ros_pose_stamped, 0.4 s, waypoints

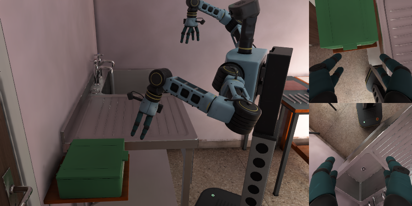R 428 -260 410, 0 1 -100, 19 98 1, 112, tips 19 -66 131, 19 66 131, -19 66 131, -19 -66 131. L 317 525 196, 32 14 -94, 39 -92 0, 86, tips 18 51 131, 19 -51 131, -19 -50 131, -19 50 131. Base. Camera -149 1273 683, 43 -81 -40, -88 -48 1
right_pose: {position: {x: 0.4282, y: -0.2603, z: 0.4097}, orientation: {x: 0.097, y: 0.995, z: 0.003, w: 0.001}}
right_gripper: {position: 0.1117}
right_thumb: {thumb_x: 0.0186, thumb_y: -0.0659, thumb_z: 0.1311}
right_index: {index_x: 0.0186, index_y: 0.0658, index_z: 0.1312}
right_middle: {middle_x: -0.0186, middle_y: 0.0658, middle_z: 0.1312}
right_ring: {ring_x: -0.0186, ring_y: -0.0657, ring_z: 0.1312}
left_pose: {position: {x: 0.3167, y: 0.5250, z: 0.1962}, orientation: {x: -0.964, y: -0.198, z: -0.175, w: 0.035}}
left_gripper: {position: 0.0856}
left_thumb: {thumb_x: 0.0183, thumb_y: 0.0511, thumb_z: 0.1312}
left_index: {index_x: 0.0186, index_y: -0.0507, index_z: 0.1313}
left_middle: {middle_x: -0.0186, middle_y: -0.0502, middle_z: 0.1314}
left_ring: {ring_x: -0.0186, ring_y: 0.0505, ring_z: 0.1314}
base: {forward: 0.0000, left: 0.0000, turn_left: 0.000}

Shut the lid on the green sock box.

right_pose: {position: {x: 0.4279, y: -0.2604, z: 0.4098}, orientation: {x: 0.097, y: 0.995, z: 0.004, w: 0.001}}
right_thumb: {thumb_x: 0.0186, thumb_y: -0.0658, thumb_z: 0.1312}
right_index: {index_x: 0.0186, index_y: 0.0657, index_z: 0.1312}
right_middle: {middle_x: -0.0186, middle_y: 0.0657, middle_z: 0.1312}
left_pose: {position: {x: 0.3173, y: 0.5235, z: 0.2008}, orientation: {x: -0.966, y: -0.194, z: -0.170, w: 0.035}}
left_gripper: {position: 0.0858}
left_index: {index_x: 0.0186, index_y: -0.0511, index_z: 0.1312}
left_middle: {middle_x: -0.0186, middle_y: -0.0505, middle_z: 0.1315}
left_ring: {ring_x: -0.0186, ring_y: 0.0508, ring_z: 0.1313}
base: {forward: 0.0001, left: -0.0001, turn_left: 0.000}
